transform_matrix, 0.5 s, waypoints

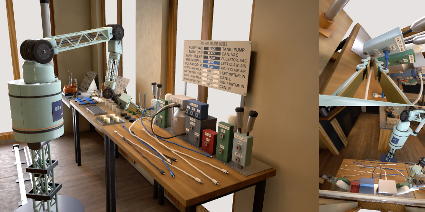R 592 498 74, 89 -1 -46, 39 -51 77, 13. Base. Camera 948 -1480 639, -12 96 -24, 99 13 2
matrix: 0.242 0.387 0.890 0.592 0.862 -0.506 -0.014 0.498 0.445 0.771 -0.456 0.074; gripper: 0.013
base: 0.000 0.000 0.000

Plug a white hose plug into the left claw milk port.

matrix: 0.239 0.392 0.888 0.610 0.862 -0.506 -0.009 0.511 0.446 0.769 -0.459 0.074; gripper: 0.000
